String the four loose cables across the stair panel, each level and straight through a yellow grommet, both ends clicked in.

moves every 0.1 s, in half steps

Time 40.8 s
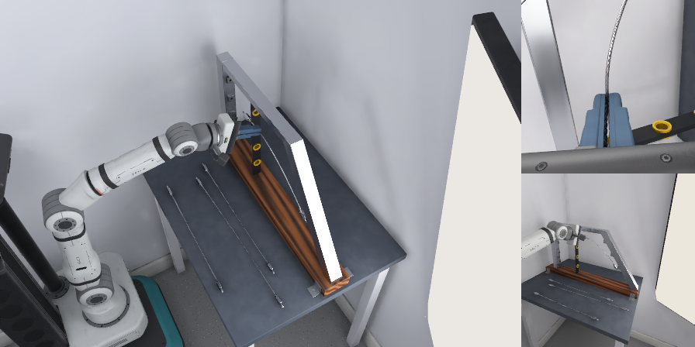C551 R497746488584531545473595486002e368765434

R558512480502502500500
R552516507
R531512527
R508506530
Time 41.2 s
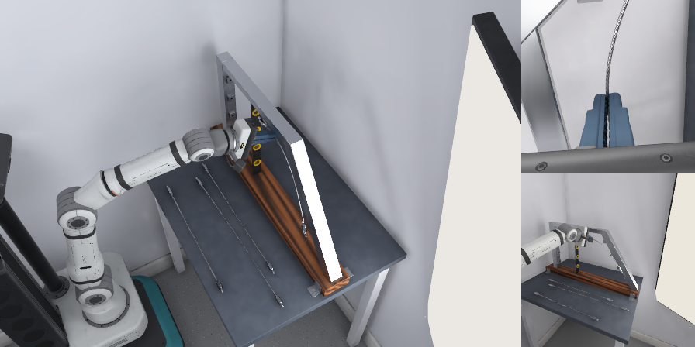C551 R508749488584531544472595488002e376766436

R489500530
R486500528
R484498525
R487500524
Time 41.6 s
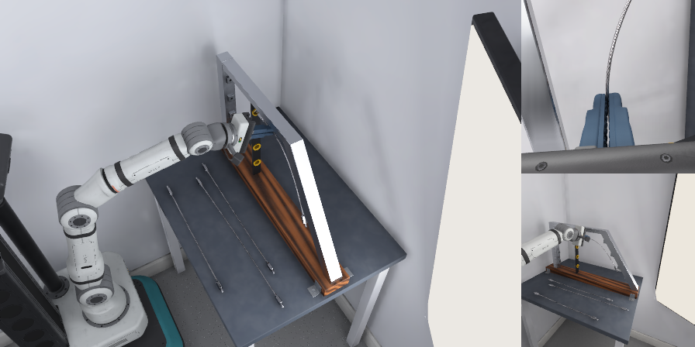C551 R505749494584531544472595488002e376766437

R487500522
R487500520
hold
hold
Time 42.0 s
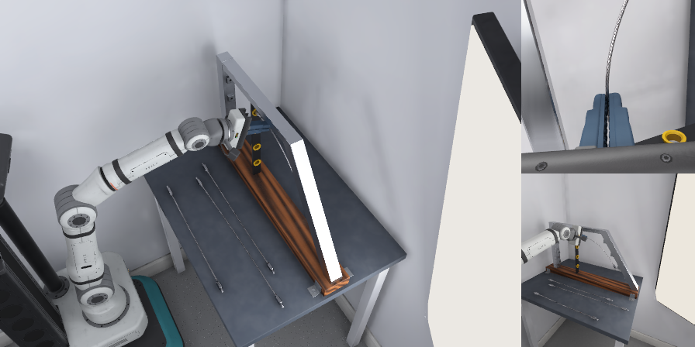C551 R503749497584530544472595488002e375766437

R500500500
hold
hold
hold
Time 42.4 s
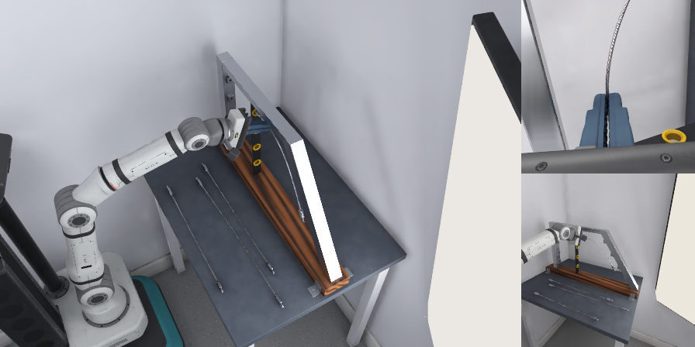C551 R503749497584530544472595488002e375766437

hold
hold
hold
hold
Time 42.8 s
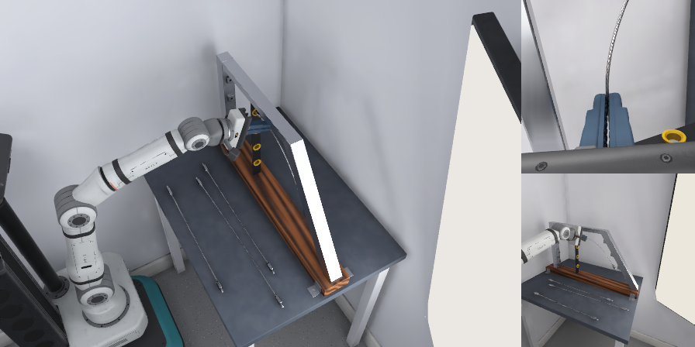C551 R503749497584530544472595488002e375766437

R493500513
R486500526
R477498538
R475498540
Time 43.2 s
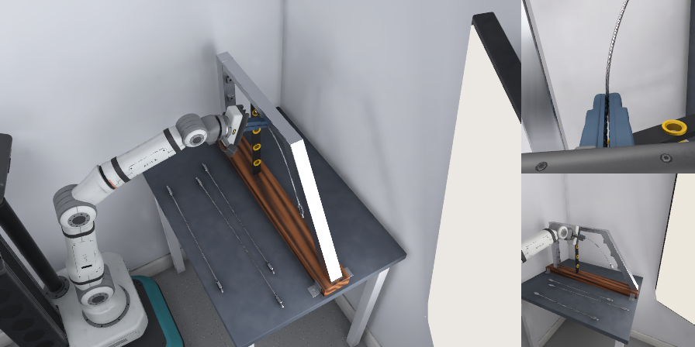C551 R501749502584530544472595488002e374766438

R477500538
R483500529
R490500516
hold
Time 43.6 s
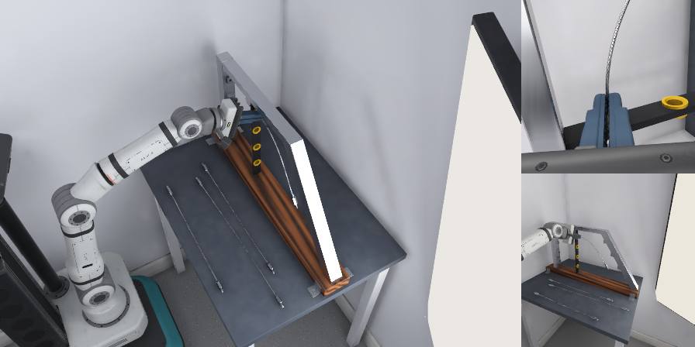C551 R497749508584530544472595488002e373766439

R500500500
hold
hold
hold
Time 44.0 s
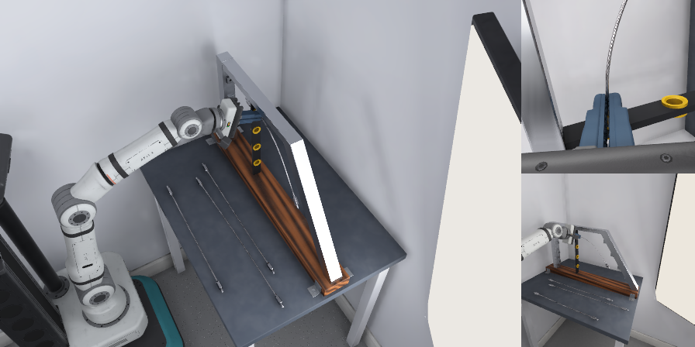C551 R497749508584530544472595488002e373766439

R500500500500500500520
hold
hold
hold
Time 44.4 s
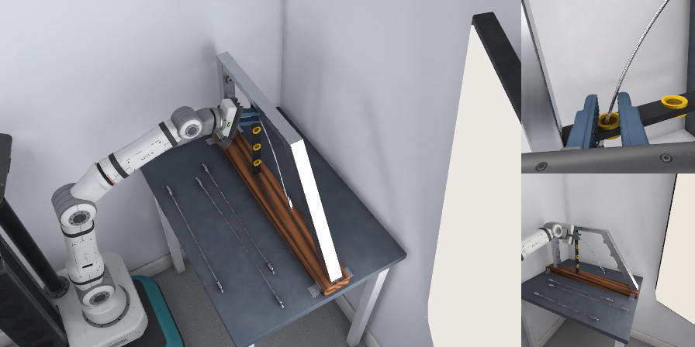C551 R497749508584531544472595488022e373766439

hold
R487496493
R471496483500500498508
R458506468504500501500
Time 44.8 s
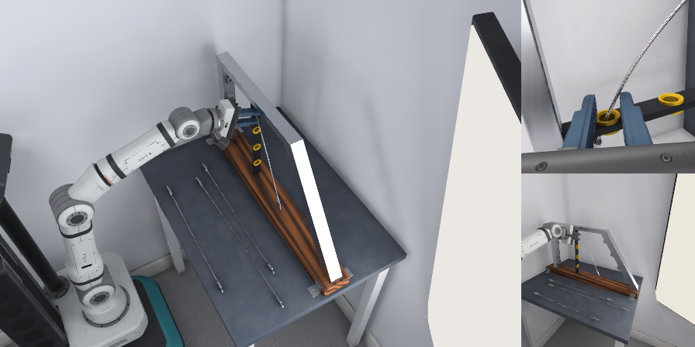C551 R495749507584530544472595488025e371765437

R458524456511500506500
R474548449521502515500
R493566445528502520500
R506578446532500521500
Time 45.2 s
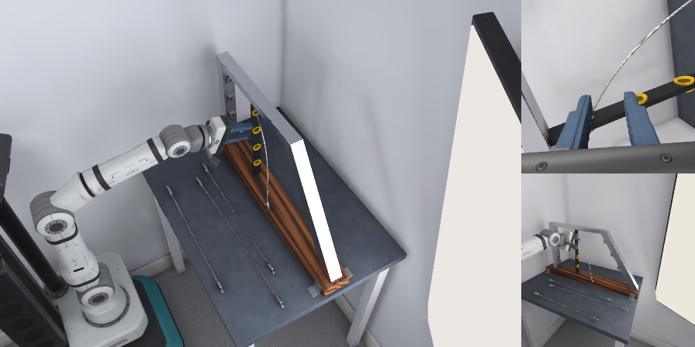C551 R489757497582531548464593500031e360765431

R508578444532500521500
R508578446532502521500
R508578446532502521500
R508578446532500521500
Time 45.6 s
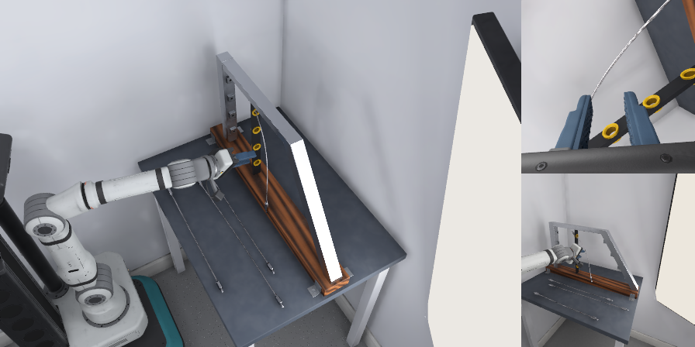C551 R491773486578531555452585521031e356765430

R508578446534500522500
R508578446534500522500
R507578448532502521500
R510576447532502521500
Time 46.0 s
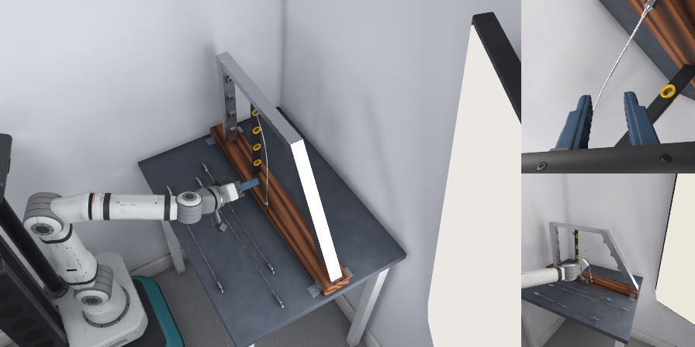C551 R492789475573528562440570539031e357765431

R507576448532500521500
R508574446532500521500
R507572448532500521500
R507560457527500518500
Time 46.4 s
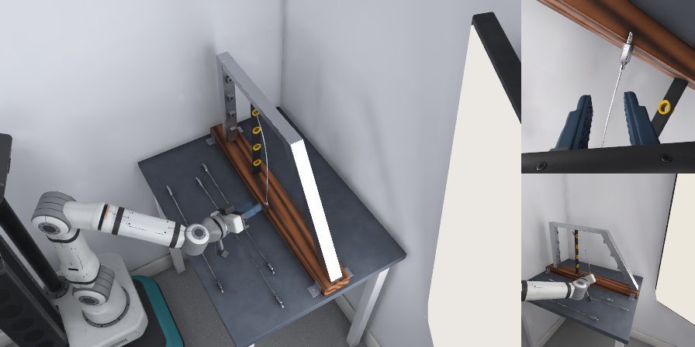C551 R494805464570524568431550553031e364765431

R505546468520500513500
R501526484511500506500
R501510494503502503500
hold
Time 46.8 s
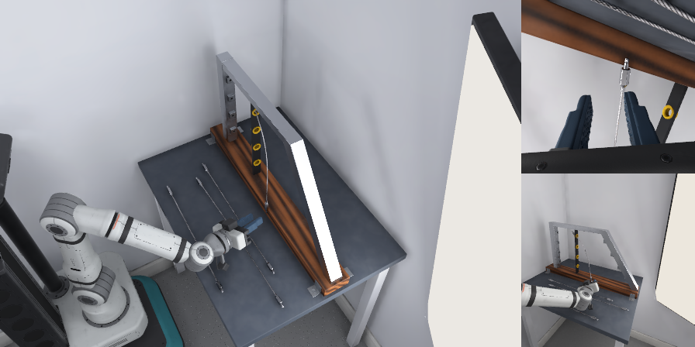C551 R494811460568521570429540558031e369765431

R500500500
R500500500500500502496
R504502509501496506500
R511506523503490513500
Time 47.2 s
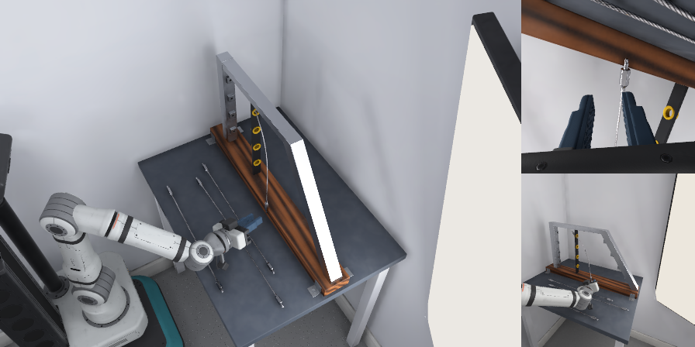C551 R495811461568523570428539557027e369765431

R517512536507484522500
R519514543511480527500
R521512544509482524500
R520512539506488518500
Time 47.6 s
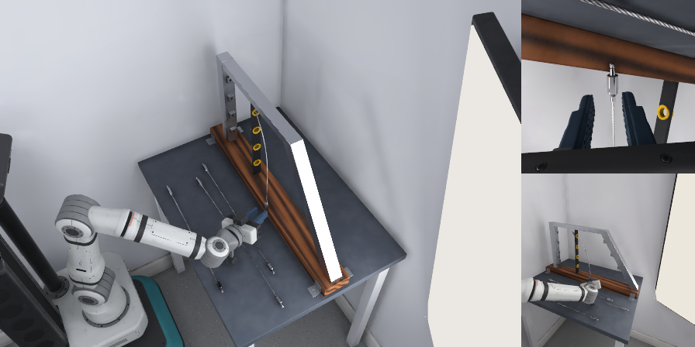C551 R499814469554528579416523550027e380766430

R517508534504494511500
R516510530
R516510528502498502500
R515508526
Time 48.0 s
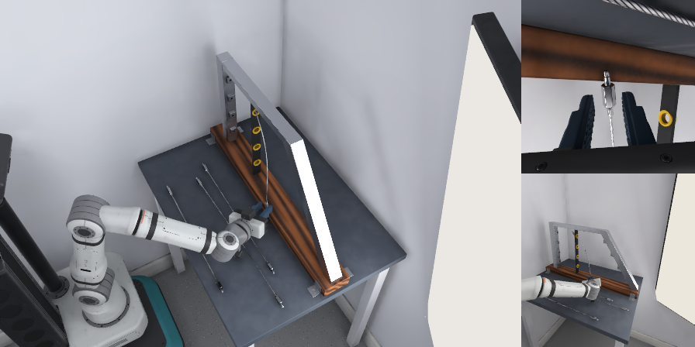C551 R502816475550530581414517547027e385768431

R510506519
hold
hold
R500500498500500500474
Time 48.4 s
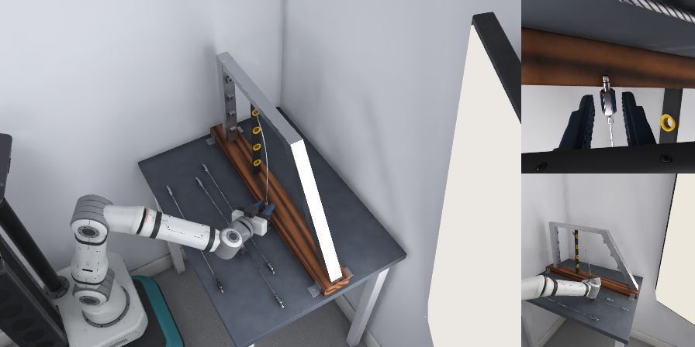C551 R503817477550530581413517547027e387768431

hold
R500500500
hold
hold
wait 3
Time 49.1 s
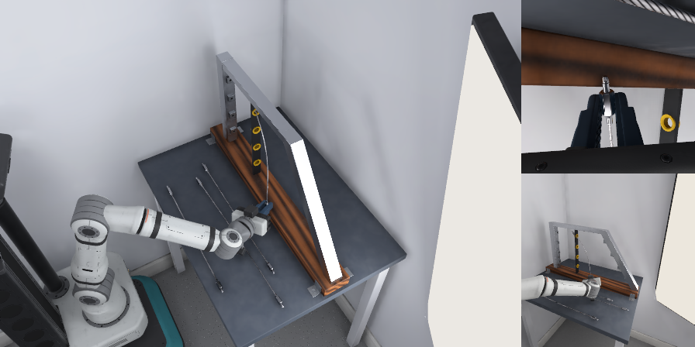C551 R504817477550530581413517547012e387768431

R506480493495510495500
R512462484490520490500
R515440479485524484500
R522432474481524482500
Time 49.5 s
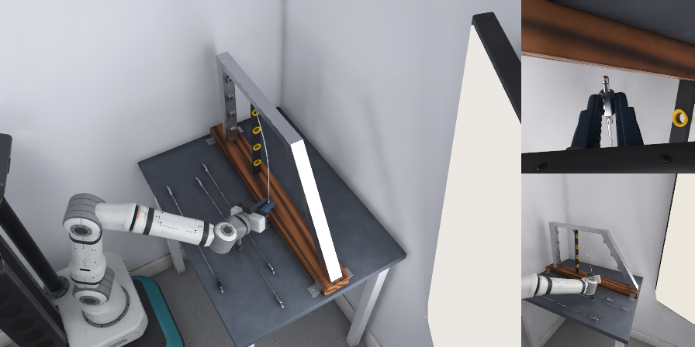C551 R505810475560531574420525555012e381767432

R530420474476520476500
R537416471475514472500
R540416474473508472500
R538416476473502472500
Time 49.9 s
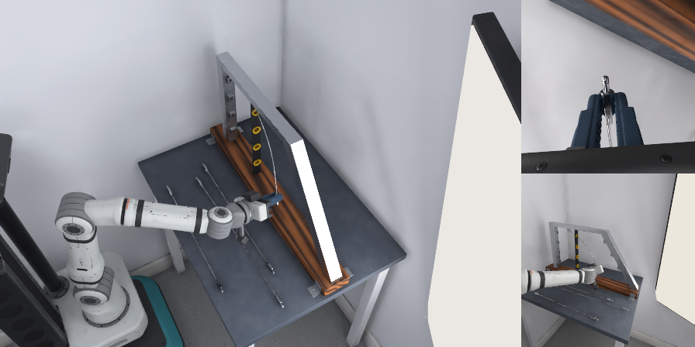C551 R512794469573531561432548556012e377766432

R534420483471500471500
R529424490471498473500
R518426502471496473500
R512428509471494475500
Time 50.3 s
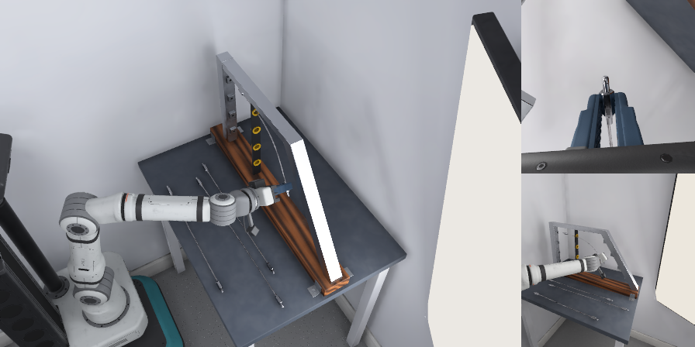C551 R518778467578529556443570543012e380766432

R502432519471494475500
R499436524468494477500
R491438531468492477500
R491440533468492477500
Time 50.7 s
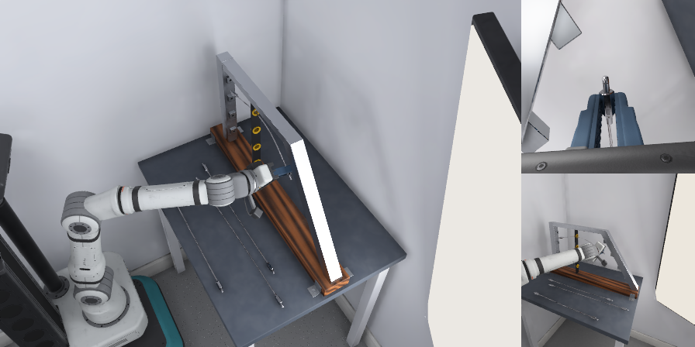C551 R518765472580528554455586523012e380766433

R489444530471494475500
R493446525473496472500
R494452517476496470500
R495458511476498468500
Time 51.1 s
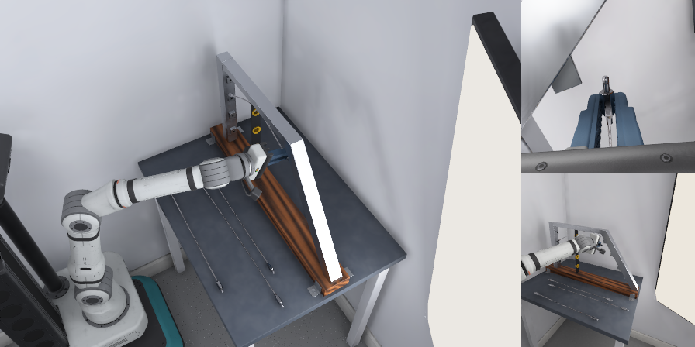C551 R516754477583523551471596503012e379766434

R496464507482500471500
R496474507487500477500
R499486504493500486500
hold
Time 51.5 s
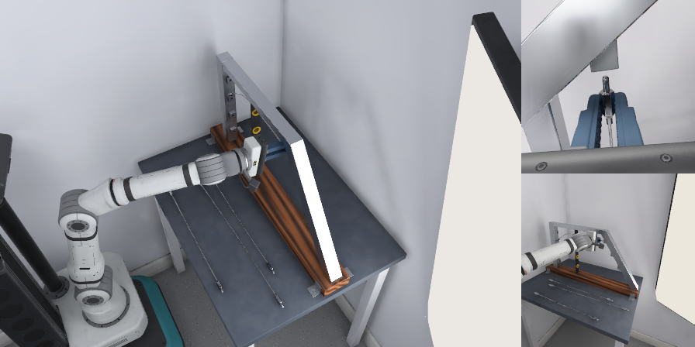C551 R516748477586514548488599493012e377766434

hold
hold
R500502500502498500500
R500502498500496498500
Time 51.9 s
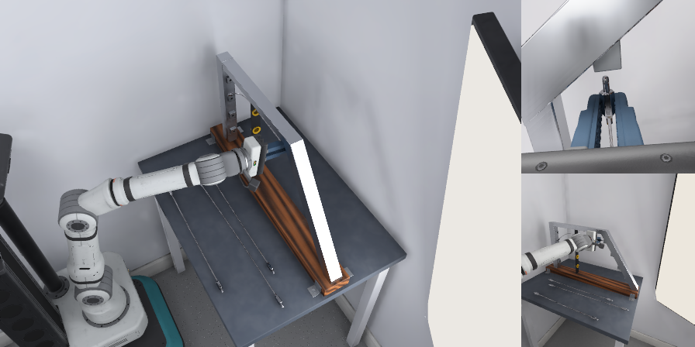C551 R516748477586514549488599493012e377766434

R501502496
R503500495
R503500495
R503502495
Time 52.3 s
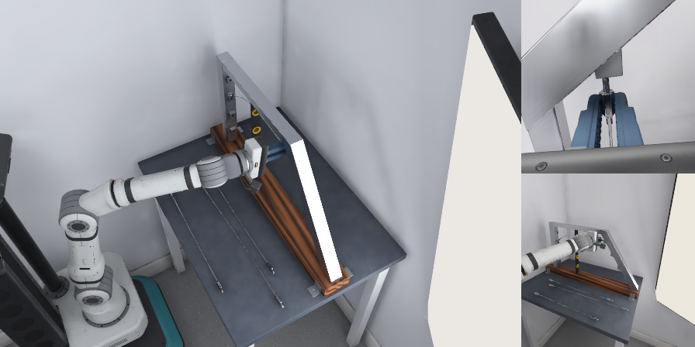C551 R517748476586513550489599492012e378766434

R503502495
R504502493
R504502493
R504500493
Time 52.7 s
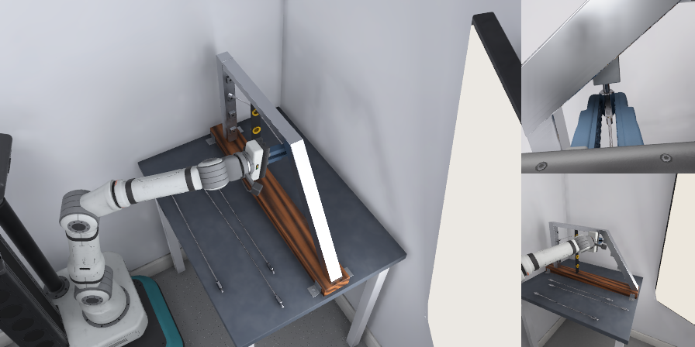C551 R517749475586513550489599493012e379766434

R503498495
hold
hold
R504498493
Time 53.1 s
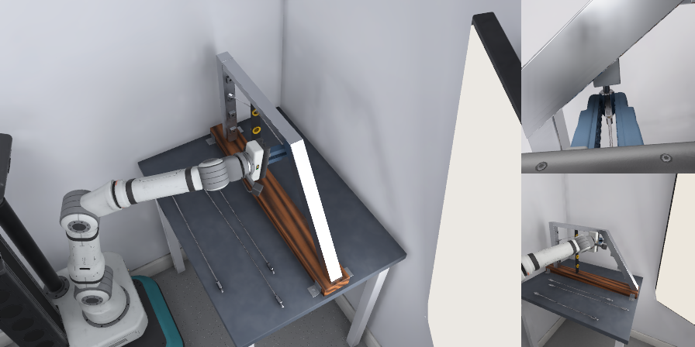C551 R517749475585513550489599493012e379766434

R507498487
R510498482500502498500
R513498480500504498500
R513498478
